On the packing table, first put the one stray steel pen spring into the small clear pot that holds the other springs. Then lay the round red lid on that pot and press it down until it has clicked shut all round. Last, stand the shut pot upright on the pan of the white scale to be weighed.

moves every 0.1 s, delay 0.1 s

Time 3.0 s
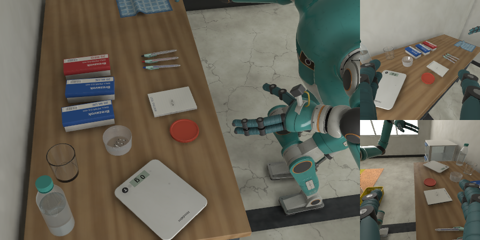C548 R515692558508532406401495490126t500425646i512574647m488574647e547734635 L545680420421532551553497585126t500575645i512426647m488426647e631723395

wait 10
Le495503501
Le489506502
Le482511504
Le479512505
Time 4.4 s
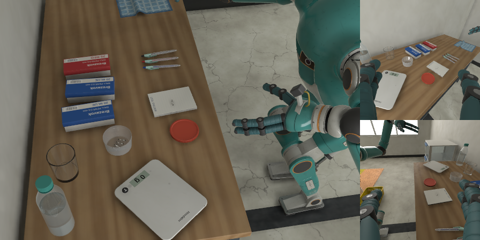C548 R515692558508532406401495490126t500425646i512574647m488574647e547734635 L545680420421532552553497584126t500575645i512426647m488426647e627726396

L500500500e480509505
L500501501t500495500i500505500m500505500e482507505
L496504506497501498500t500488500i500512500m500512500e489502502
L491509513494503497500t500488500i500512500m500512500e493496500
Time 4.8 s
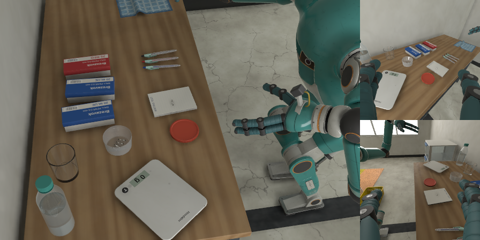C548 R515692558508532406401495490126t500425646i512574647m488574647e547734635 L545680421421533552554497584126t500573646i512429647m488429647e619729398

L486515521492506495500t500490500i500511500m500511500e496490498
L483518528489508494500t500493500i500511500m500511500e495486497
L480521532487508493500t500494500i500511500m500511500e492482497
L478522534487508492500t500494500i500511500m500511500
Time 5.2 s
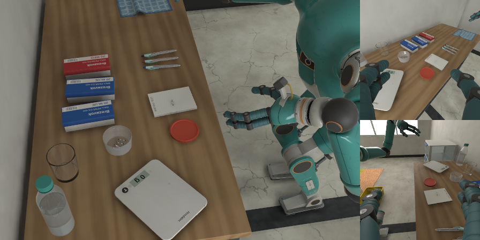C548 R515692558508532406401495490126t500425646i512574647m488574647e547734635 L539686429428544553560503580102t500561646i512441647m488441647e618725397

L478523534487509492500t500494499i500511499m500511499
L478523534487509492500t500493500i500511495m500511495
L478523534487508492500t500492499i500512490m500512490e478473503
L479523534487508493500t500492500i500513485m500513485e469479508
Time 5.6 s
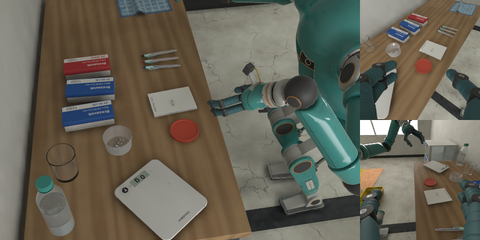C548 R515692558508532406401495490126t500425646i512574647m488574647e547734635 L528698446444566550572510568078t500552646i512457644m488457644e609710397

L478523534487509493500t500491496i500511488m500511488
L478523535487509492500t500491493i500511493m500511493
L477523535487509492500t500491490i500510498m500510498
L478523535487509492500t500488487i500506499m500506499
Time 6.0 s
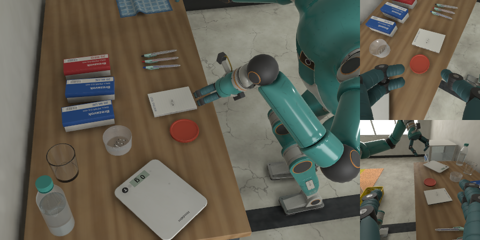C548 R515692558508532406401495490126t500425646i512574647m488574647e547734635 L519709461459581542582514555052t500541641i512472631m488472631e589706405

L478524535487508492500t500489490i500505499m500505499
L478524536486508493500t500491494
L478524536486509493500t500494498i500502500m500502500e461491537
L478523535487509492500t500495500e466485537
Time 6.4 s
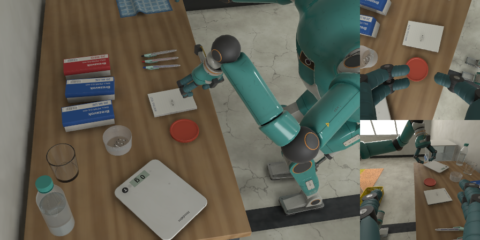C548 R515692558508532406401495490126t500425646i512574647m488574647e547734635 L509719477474593528591513541034t500529629i512477630m488477630e570705420

L479523535487509492500t500495500e469483540
L479524534487508493500t500494499i500501499m500501499e471486544
L481524531488508494500t500498500i500500501m500500501e475489544
L484526527489507494500i500500501m500500501e481491540
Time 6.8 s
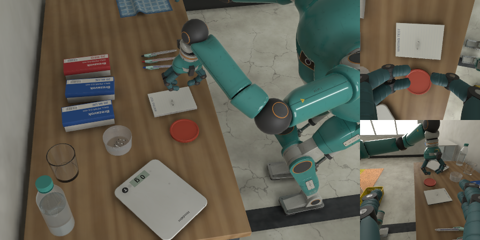C548 R515692558508532406401495490126t500425646i512574647m488574647e547734635 L500730491489599511596508526027t500523629i512478630m488478630e556698439

L486525523491506495500i500500501m500500501e485497537
L488525519494504497500e489504530
L491528516i500500499m500500499
L493529512
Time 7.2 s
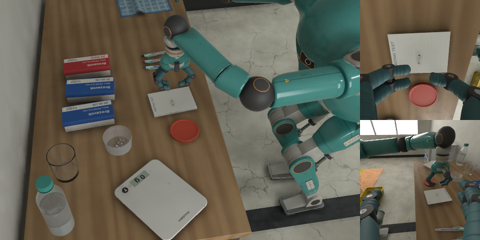C548 R515692558508532406401496490126t500425646i512574647m488574647e547734635 L494741501497600499598504518028t500523630i512478631m488478631e551699452

L495524507
L497517504
L499509502
L500503501
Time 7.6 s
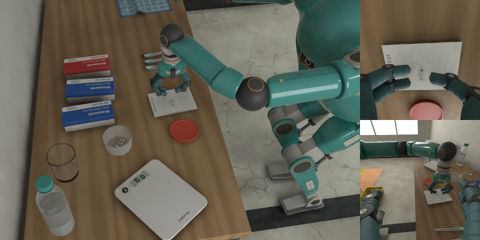C548 R515692558508532406401496490126t500425646i512574647m488574647e547734635 L492750503496600499598504518027t500523630i512478630m488478630e550703454

hold
hold
Lt500495500i500505500m500505500
L501502498
L501504497
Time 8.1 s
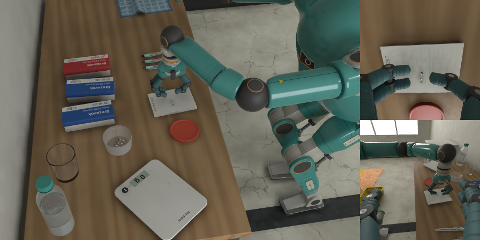C548 R515692558508532406401495490126t500425646i512574647m488574647e547734635 L493751504496600500598504518024t500521630i512480630m488480630e550703454

L501504496t500497500i500503500m500503500
L501504497t500500499i500501500m500501500
L502505497t500499500i500502500m500502500
L502505497t500500499
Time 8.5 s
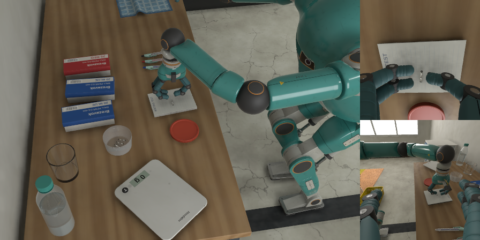C548 R515692558508532406401495490126t500425646i512574647m488574647e547734635 L493753502496600500598504518017t500518629i512483630m488483630e551705452

L501504496t500500501i500501500m500501500
L500504497t500499500
L501505497
L501505497
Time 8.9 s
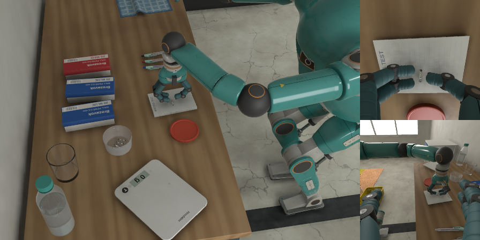C548 R515692558508532406401495490126t500425646i512574647m488574647e547734635 L494755501496600500598504518016t500517630i512484630m488484630e552706451

L501505497
L501505497
L501505497
L501505496
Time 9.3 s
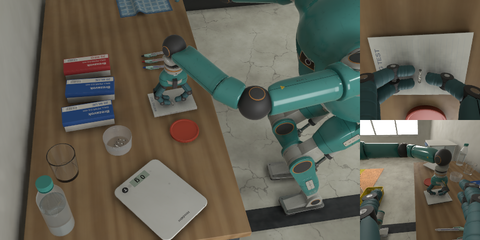C548 R515692558508532406401495490126t500425646i512574647m488574647e547734635 L494757500496600500598504518015t500517629i512484630m488484630e552707450

L500504497
L499499501
hold
hold
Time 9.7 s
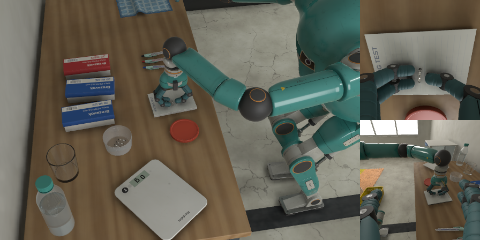C548 R515692558508532406401495490126t500425646i512574647m488574647e547734635 L494757499496600500598504518015t500516629i512484630m488485630e552707449

hold
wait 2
Lt500496500i500505500m500504500
L500501500
Lt500496500m500505500
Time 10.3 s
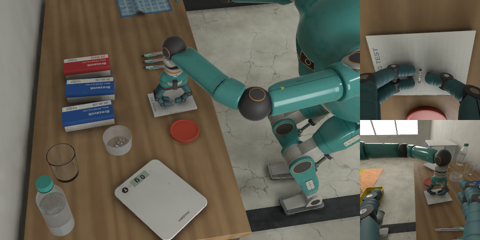C548 R515692558508532406401495490126t500425646i512574647m488574647e547734635 L494758499496600500598504518012t500515629i512486630m488486630e552707449

Lt500497500i500505500m500505500
Lt500497500i500505500m500505500
Lt500497500m500505500
Lt500497500i500505500m500505500
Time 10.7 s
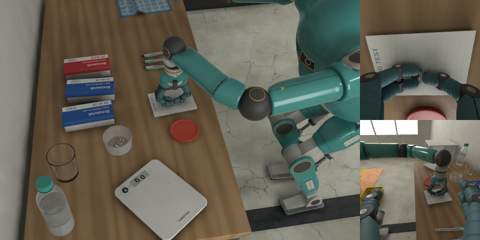C548 R515692558508532406401495490126t500425646i512574647m488574647e547734635 L494758499496600500598504518002t500511629i512492630m488491630e552707449

Lt500496500
hold
Lt500500499i500500499m500500499
Lt500498498i500502498m500502498
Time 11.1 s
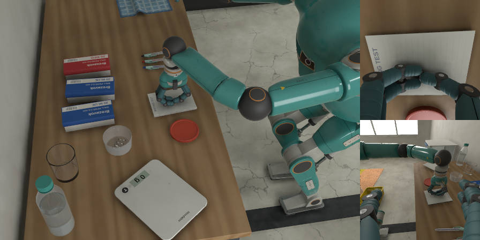C548 R515692558508532406401495490126t500425646i512574647m488574647e547734635 L494758499496600500598504518000t500509630i512494631m488494631e552707449

hold
Li500503499m500503499
hold
Lt500497499
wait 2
L500496500
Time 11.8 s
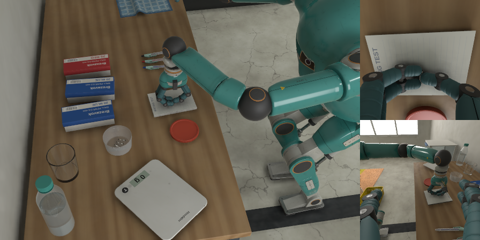C548 R515692558508532406401495490126t500425646i512574647m488574647e547734635 L494758499496600500598504518000t500509629i512494631m488494630e552707449

L500492500
L499489499
L499489498500498501500
L497487497501493502500
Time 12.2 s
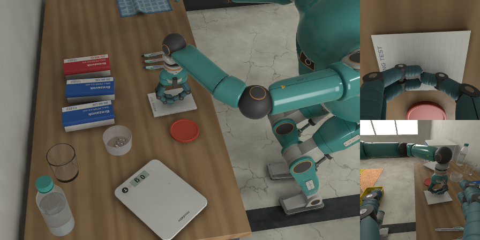C548 R515692558508532406401495490126t500425646i512574647m488574647e547734635 L494754499495600499598505519000t500509629i512494631m488494631e552705449

L495484495502489503500
L493480493503485504500
L492478491504483504500
L490479490504482505500
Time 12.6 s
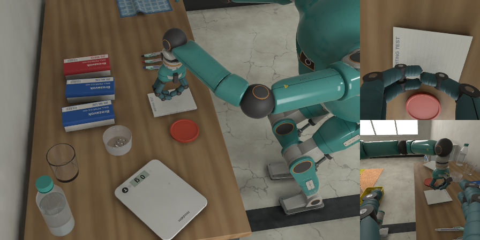C548 R515692558508532406401495490126t500425646i512574647m488574647e547734635 L491745496490599502591509540000t500509629i512494631m488494631e553701446

L489482488504482505500
L487489486504482505500
L484495483504482505500
L482498481504482505500
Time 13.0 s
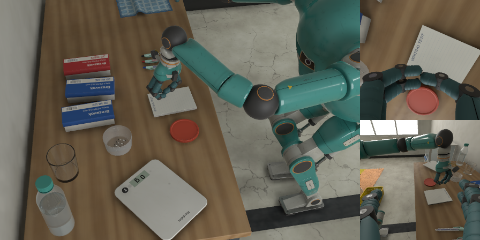C548 R515692558508532406401495490126t500425646i512574647m488574647e547734635 L485740490481598504576512564000t500509629i512494631m488494631e554699443

L481499481503482505500
L481500482503483505500
L482501481504483505500
L482501481504482505500
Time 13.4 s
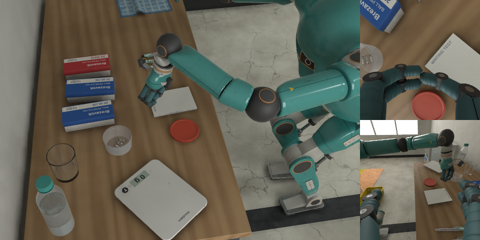C548 R515692558508532406401496490126t500425646i512574647m488574647e547734635 L476740481473596504555513582000t500509629i512494631m488494631e555700441

L482501481504482505500
L481500481503482505500
L481500481503482505500
L482500482504482505500
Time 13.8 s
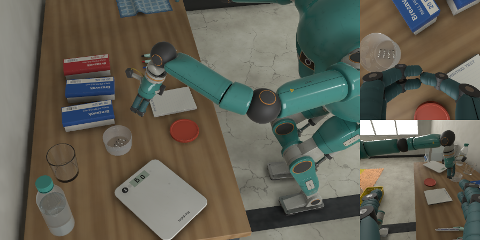C548 R515692558508532406401495490126t500425646i512574647m488574647e547734635 L468740473465594500530511595000t500509629i512494631m488494631e555700441

L482500482504482505500
L481500482504482505500
L481500482503482505500
L482500482503482505500
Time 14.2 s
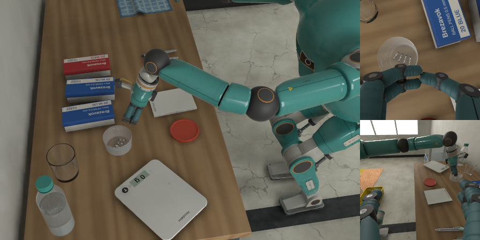C548 R515692558508532406401495490126t500425646i512574647m488574647e547734635 L460740464459591495502506600000t500509629i512494631m488494631e554700444

L482501482503483505500
L483503484503485505500
L486507486502488504500
L489512490501493502500
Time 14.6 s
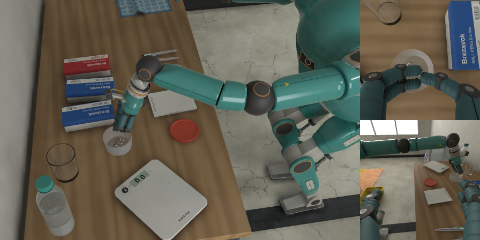C548 R515692558508532406401495490126t500425646i512574647m488574647e547734635 L452741457455589490479501598000t500509629i512494631m488494631e552700449

L492514492
L496509496
hold
hold
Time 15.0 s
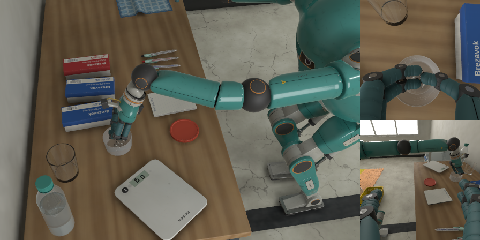C548 R515692558508532406401495490126t500425646i512574647m488574647e547734635 L450745455454588489477500597000t500509629i512494631m488494631e551701452

hold
hold
L500504500
L499507500501501501500
L499507500
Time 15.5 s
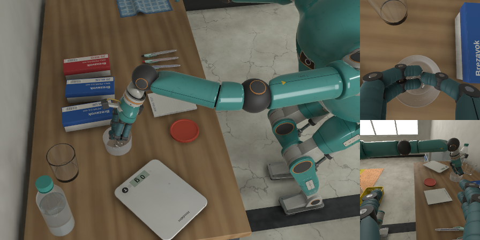C548 R515692558508532406401495490126t500425646i512574647m488574647e547734635 L450746455454588489477500597000t500509629i512494631m488494631e551702451

L500506500500500500500t500498498m500502499
L500504500t500499500i500501500m500501500
Lt500501500i500499500m500499500
Lt500502500i500497500m500498500
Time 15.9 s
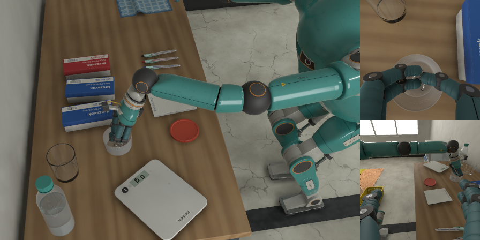C548 R515692558508532406401495490126t500425646i512574647m488574647e547734635 L450748455454588489477500597000t500510629i512494631m488494631e551703451

Lt500504500i500496500m500496500
Lt500507500i500491500m500491500
Lt500505500
hold
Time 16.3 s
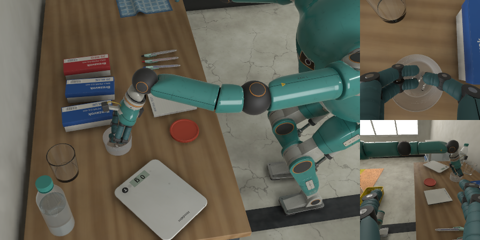C548 R515692558508532406401495490126t500425646i512574647m488574647e547734635 L450748455454588489477500597011t500515630i512487631m488488631e551703451

hold
hold
hold
hold
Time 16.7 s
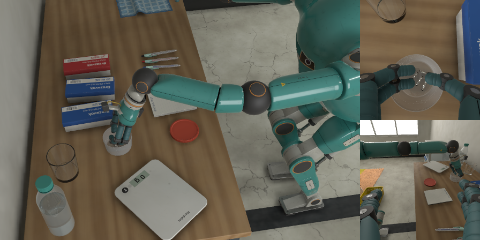C548 R515692558508532406401495490126t500425646i512574647m488574647e547734635 L450748455454588489477500597014t500516629i512485631m488485631e551703451

Lt500496500i500504500m500504500
L500501500t500494500i500505500m500505500
L502504500i500505500m500505500
L504507500t500496500i500506500m500505500
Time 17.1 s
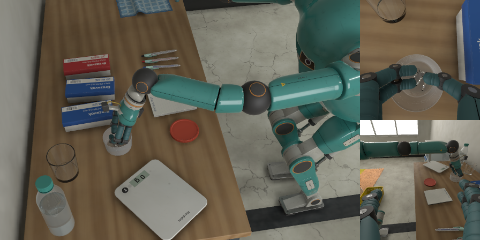C548 R515692558508532406401495490126t500425646i512574647m488574647e547734635 L450748455454588489477500597007t500512629i512488631m488488631e551703451

L508505500t500497500i500506500m500505500
L512503502t500497501i500506500m500505500
L516502504500499499500t500497500m500504500
L521501505t500501500i500501499m500501500
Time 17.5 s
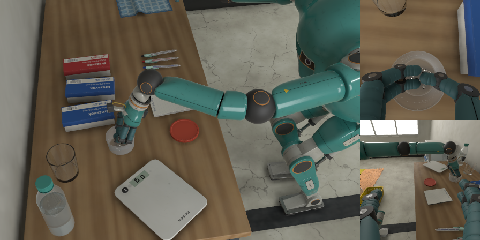C548 R515692558508532406401495490126t500425646i512574647m488574647e547734635 L454750456454588489477500597000t500508629i512494631m488494631e553705445

L527500507500500500500t500498498i500503498m500502499
L533500508m500502499
L535500509i500503499
L534500509t500498499m500502499
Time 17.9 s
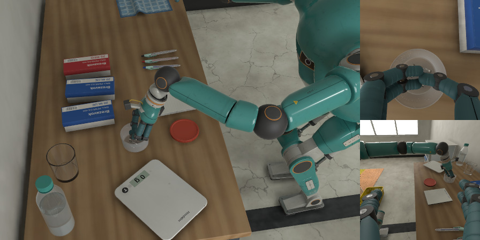C548 R515692558508532406401495490126t500425646i512574647m488574647e547734635 L469750459454588489476500597000t500507628i512497630m488496630e562707430

L528500508
L520499506
L510496503
L503492501t500499500i500501500m500501500
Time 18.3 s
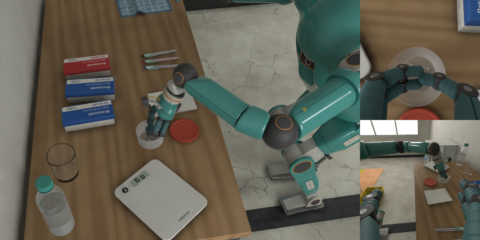C548 R515692558508532406401496490126t500425646i512574647m488574647e547734635 L478749462454588489476500597000t500506628i512497630m488497630e566707425

L500486501
L500481500t500500501i500500501m500500501
L501482497t500510507i500489508m500490506
L502485495t500530515i500465516m500469517
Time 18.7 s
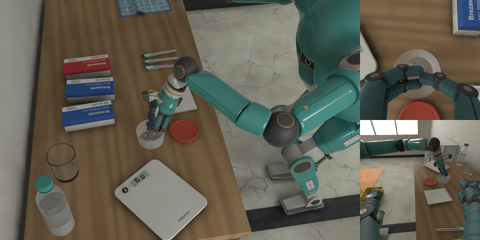C548 R515692558508532406401495490126t500425646i512574647m488574647e547734635 L478742462454588489477500597000t500508630i512495632m488495632e566704425

L502491496t500545516i500453517m500452516
Lt500547510i500452509m500454511
Lm500467501
Li500483498m500482499
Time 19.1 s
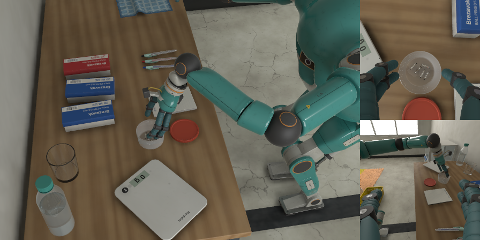C548 R515692558508532406401495490126t500425646i512574647m488574647e547734635 L479740461454588489477500597094t500557647i512445648m488446648e566703424

Lt500506499
L503500502500502498500m500496499
L507500503500505495500
L511499504499508492500
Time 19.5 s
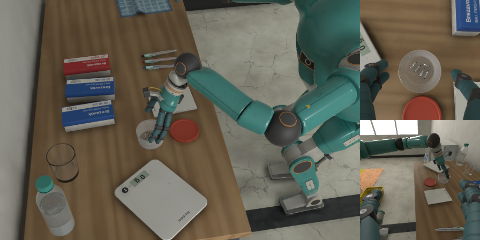C548 R515692558508532406401496490126t500425646i512574647m488574647e547734635 L480740461456589490479500598107t500563646i512439647m488438647e566703424

L515498505499511490500
L518498506499513489500
L518499506499513488500
L518499507499513487500
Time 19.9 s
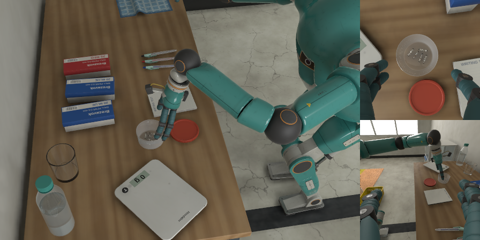C548 R515692558508532406401495490126t500425646i512574647m488574647e547734635 L488740464471596496499504600108t500563646i512438647m488438646e566700425

L519499507499513487500
L519499507499513487500
L518500506499512487500
L516503506499512488500
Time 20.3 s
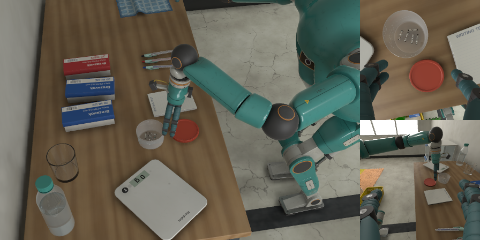C548 R515692558508532406401495490126t500425646i512574647m488574647e547734635 L497739467490599498519504598108t500563646i512438647m488438646e564699427

L513507505499511490500
L511517504499506494500e500500500
L511526504
L508525502
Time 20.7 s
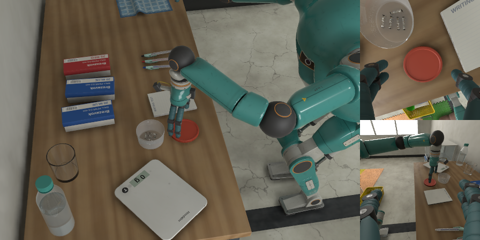C548 R515692558508532406401495490126t500425646i512574647m488574647e547734635 L502746469499600497529503596108t500563646i512438647m488438646e563700427

L505519501
L502510501
hold
hold
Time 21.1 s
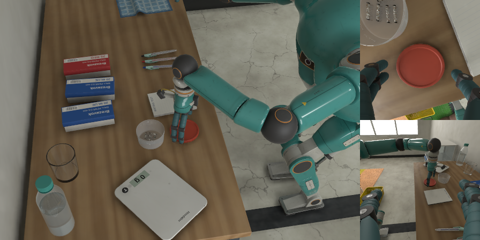C548 R515692558508532406401495490126t500425646i512574647m488574647e547734635 L504752470499600498529502596108t500563646i512438647m488438646e564703426

hold
L500501500
L500504499
L500505499
L500505499
L501506500
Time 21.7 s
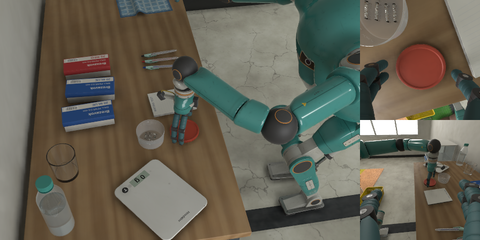C548 R515692558508532406401495490126t500425646i512574647m488574647e547734635 L504753469499600498529502596108t500563646i512438647m488438646e564703426

L501506500
L501505499
L500506500
L500506500
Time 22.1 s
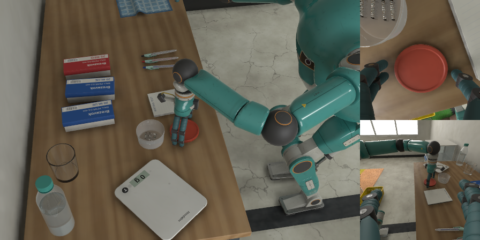C548 R515692558508532406401495490126t500425646i512574647m488574647e547734635 L504756469499600498529502596108t500563646i512438647m488438646e565705426

L500500500
hold
hold
hold
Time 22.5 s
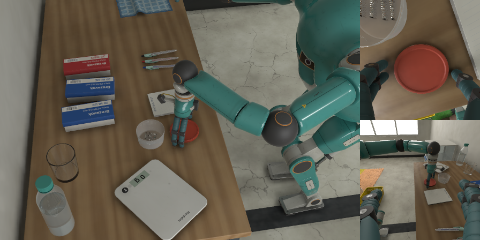C548 R515692558508532406401495490126t500425646i512574647m488574647e547734635 L504756469499600498529502596108t500563645i512438647m488438646e565705426

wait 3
L500501500t500494500i500503500m500505500
Lt500486500i500511500m500513500
L500502500i500511500
Li500511500m500513500
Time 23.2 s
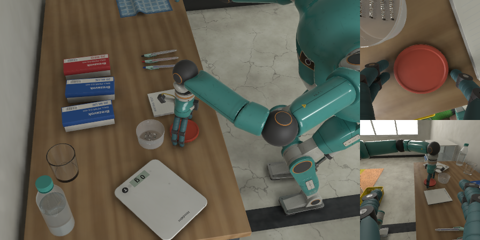C548 R515692558508532406401495490126t500425646i512574647m488574647e547734635 L504756469499600498529502596095t500557645i512444647m488445646e565705426

Lt500500501i500511498m500501500
L500502499t500502501i500501500m500503501
Lt500497502i500501501m500505501
Lt500491501i500501501m500507500
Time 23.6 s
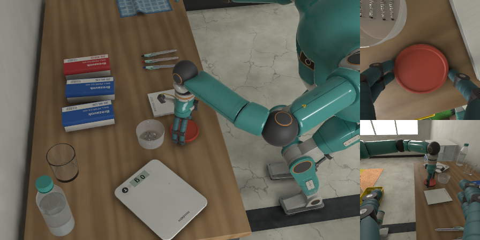C548 R515692558508532406401495490126t500425646i512574647m488574647e547734635 L504756469499600498529502596092t500558646i512449646m488449647e565705426

Lt500492501i500503501m500506500
Lt500489500i500509500m500509500
hold
Lt500489500
hold
L500500500
L500495500
L500488500
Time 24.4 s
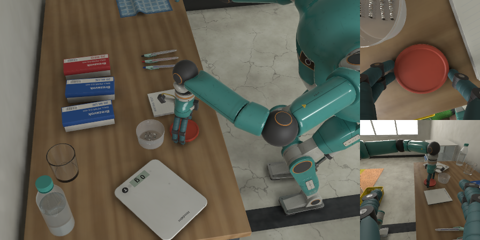C548 R515692558508532406401496490126t500425646i512574647m488574647e547734635 L504756469499600498529502596089t500556645i512450647m488450647e565704426

L500481500500500500500
L500476499
L499471499
L496470498
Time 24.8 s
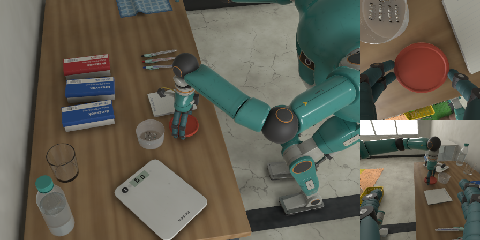C548 R515692558508532406401495490126t500425646i512574647m488574647e547734635 L504747469499600498529502596089t500556645i512450647m488451647e564700426

L484479492
L471491486
L464500482
L464503481
